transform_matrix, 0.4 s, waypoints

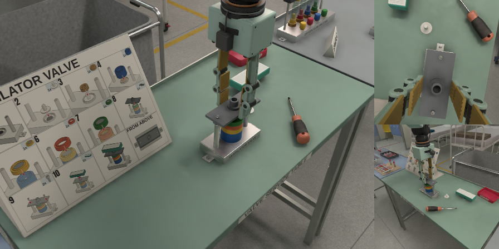R 839 436 138, 0 0 -100, -100 1 0, 57. Camera 379 1066 736, 53 -54 -66, -71 -70 0
matrix: -0.010 -1.000 -0.004 0.839 -1.000 0.010 0.000 0.436 0.000 0.004 -1.000 0.138; gripper: 0.057

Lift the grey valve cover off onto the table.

matrix: -0.010 -1.000 -0.004 0.840 -1.000 0.010 0.000 0.479 0.000 0.004 -1.000 0.152; gripper: 0.047
